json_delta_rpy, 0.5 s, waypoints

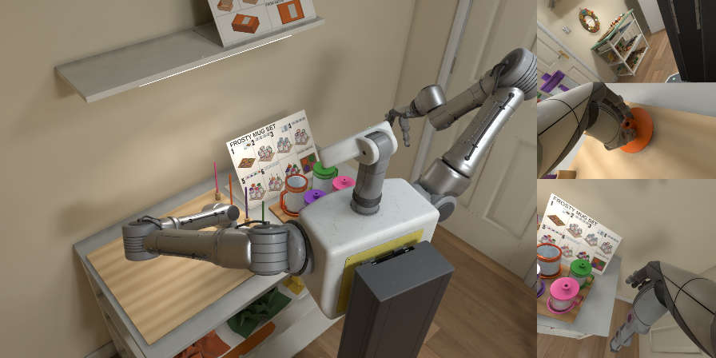R 489 -465 386, 0 0 -100, 100 0 0, 104, tips 9 -10 133, 25 112 135, 7 113 135, -11 113 131. L 461 133 36, 1 -4 -100, 42 91 -4, 17, tips 16 -35 133, 25 -68 135, 6 -68 135, -11 -44 64. Base. Camera -547 536 1320, 69 -33 -64, -42 -91 1

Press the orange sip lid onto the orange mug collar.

{"right": {"position": {"x": 0.2, "y": 0.1, "z": -0.1}}, "left": {"position": {"x": 4.4, "y": -6.7, "z": 57.6}, "rotation": {"roll": 0.0, "pitch": 0.0, "yaw": 0.5}, "grip": 0.02, "thumb": {"thumb_x": 2.0, "thumb_y": -27.5, "thumb_z": -11.0}, "index": {"index_x": -1.9, "index_y": 14.0, "index_z": -4.6}, "middle": {"middle_x": -0.5, "middle_y": 14.1, "middle_z": -6.1}, "ring": {"ring_x": 0.0, "ring_y": -2.0, "ring_z": -3.8}}}
